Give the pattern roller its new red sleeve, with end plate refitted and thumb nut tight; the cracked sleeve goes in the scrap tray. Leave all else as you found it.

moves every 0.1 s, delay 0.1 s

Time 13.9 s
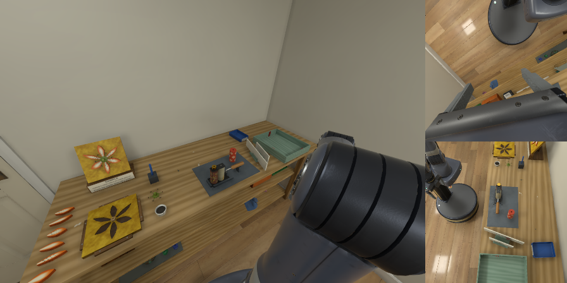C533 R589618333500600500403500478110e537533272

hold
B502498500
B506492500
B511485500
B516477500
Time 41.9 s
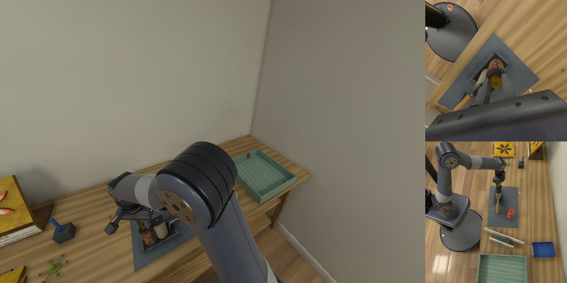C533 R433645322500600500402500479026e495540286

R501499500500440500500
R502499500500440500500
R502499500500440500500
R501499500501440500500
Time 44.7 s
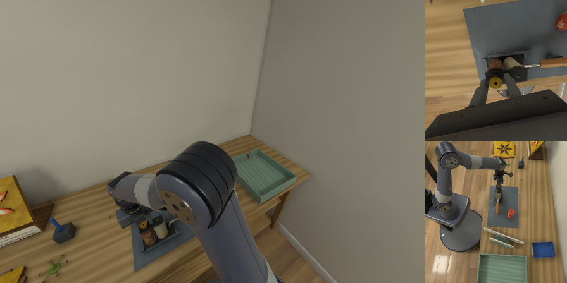C533 R433645322500600500588500547038e495540286

R501499500500560500500
R501500500500559500500
R501500500500558500500
R501499500500559500500
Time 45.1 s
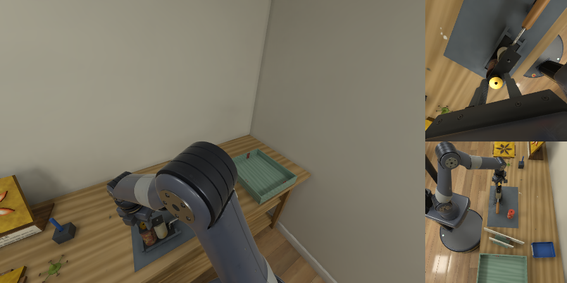C533 R433645322500600500592500461038e495540286

R501499500500560500500
R501499500500559500500
R501499500500559500500
R502499500500559500500
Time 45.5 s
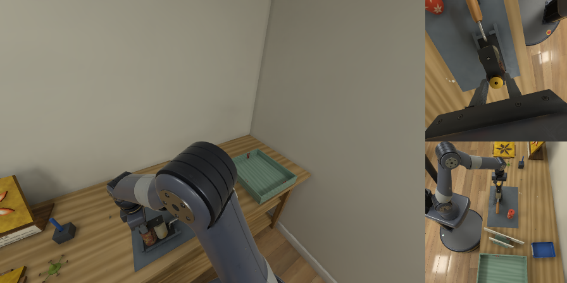C533 R433645322500600500527500404038e495540286

R502500500500559500500
R501500500500560500500
R501499499500560500500
R501499499500560500500
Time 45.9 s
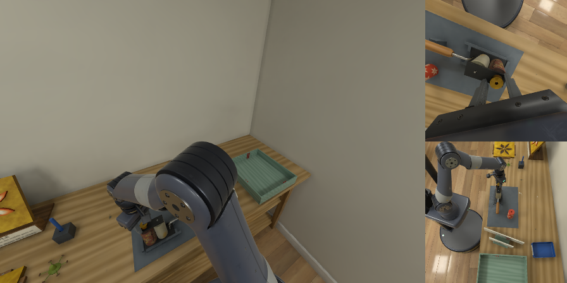C533 R433645322500600500443500418038e495540286

R501499500500560500500
R501500500500560500500
R501499500500560501500
R501499500500560501500
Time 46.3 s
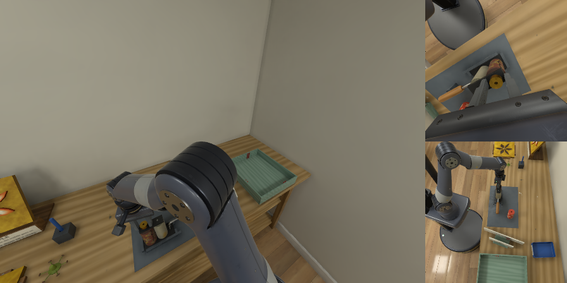C533 R433645322501600500400500493038e495540286

R502499500500559500500
R501500500500559500500
R501500500500556500500
R501499500500551500500
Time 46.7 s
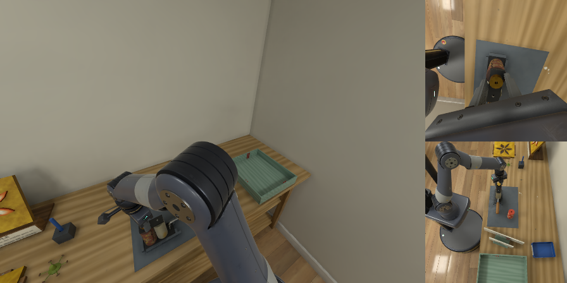C533 R433645322500600500431500573038e495540286

R501499500500537500476
R501499500500517500500
hold
hold
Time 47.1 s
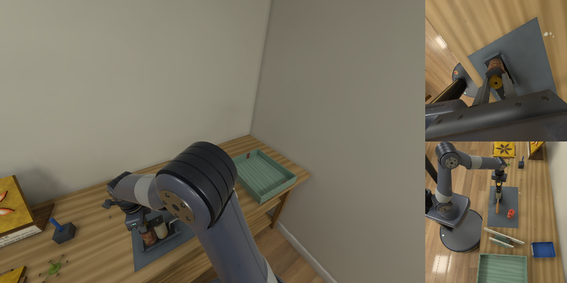C533 R433645322500600500469500595027e495540286

hold
hold
R501499500500486500500
R501499500500463500500
R501499500500446500500
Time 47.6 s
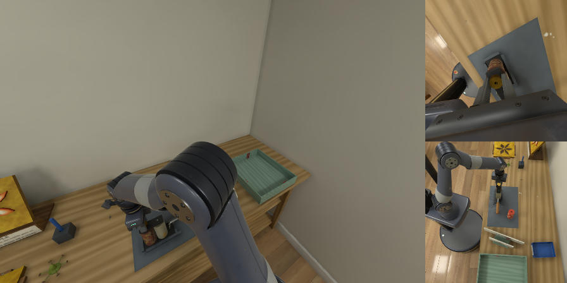C533 R433645322500600500455500589026e495540286

R501499499500441500500
R501499499500441500500
R501499500500440500500
R501499500500440500500
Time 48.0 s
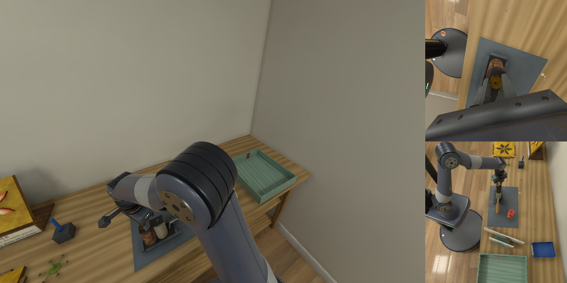C533 R433645322500600500403500522026e495540286

R502499500500441500500
R502499500500441500500
R502499500500441500500
R501499500500440500500
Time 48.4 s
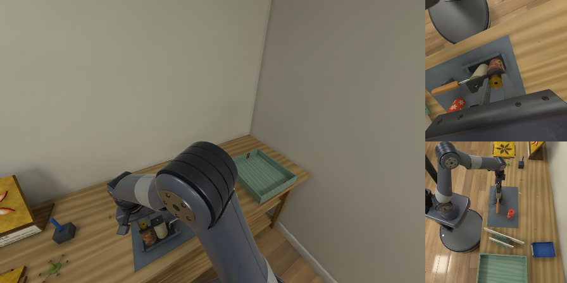C533 R433645322500600500421500439026e495540286

R501499500500440500500
R501499500500440500500
R501499500500441500500
R501499500500440500500
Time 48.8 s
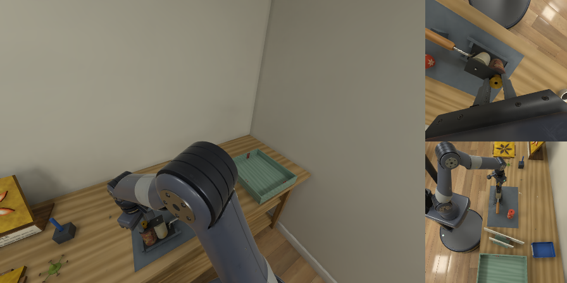C533 R433644322500600500510500400026e495540286

R501499500501441500500
R502499500501440500500
R502499500500440500500
R502499500500441500500
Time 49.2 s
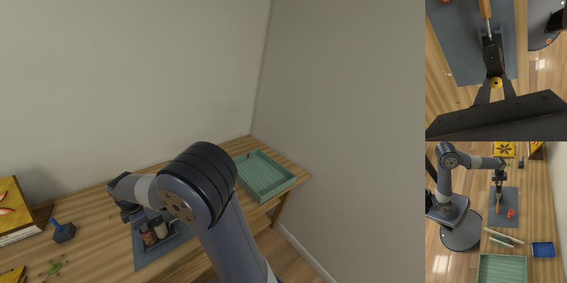C533 R433644322500600500576500436026e495540286

R501499500501440500500
R501499500501440500500
R501499500500441500500
R501499500500453500500
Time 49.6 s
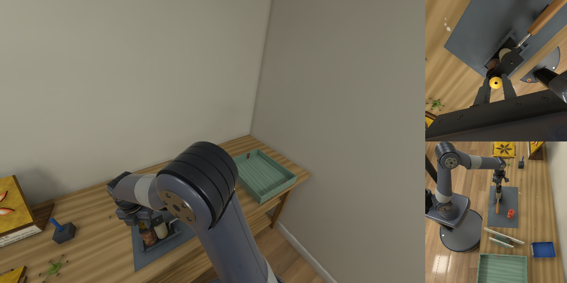C533 R433644322500600500598500519026e495540286

R501499500500476500500
R501498500500493500500
R501497500
R501496500
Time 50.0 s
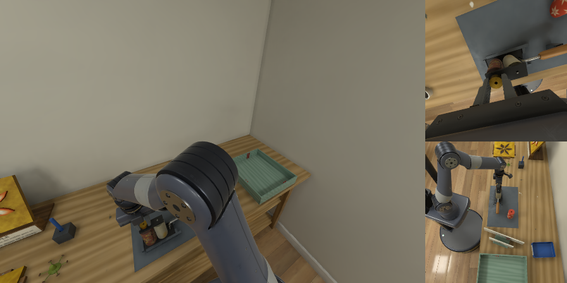C533 R433644322500600500587500550026e495539286

R501495500
R501496500
R501497500
hold
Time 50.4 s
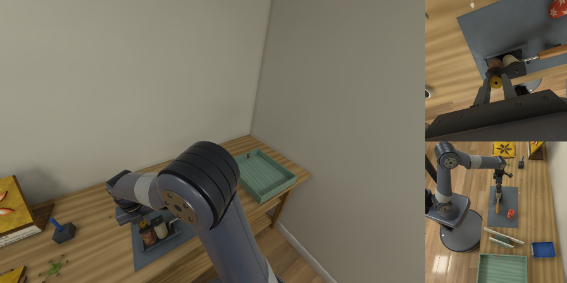C533 R433643322500600500587500549026e496539286

hold
hold
R494493506
R485488514
R475492525
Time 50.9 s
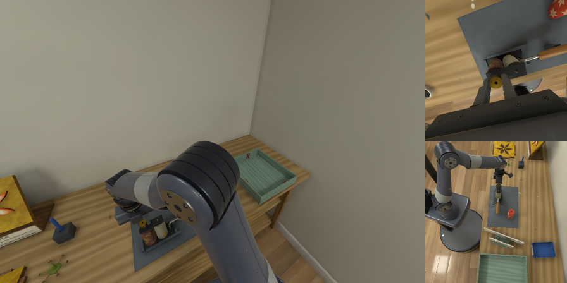C533 R431641324500600500587500549026e494540287

R467501532
R467516532
R472530527
R483543517
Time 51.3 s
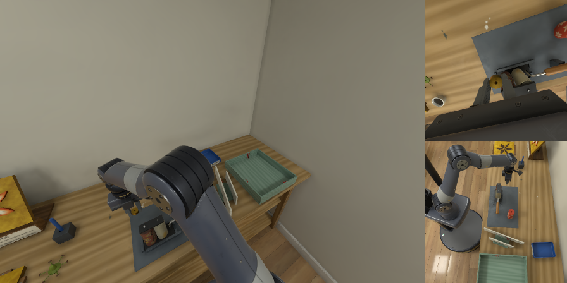C533 R417644337501600500587499549026e480551297

R493550507
R499550502
R501544500
R502535499
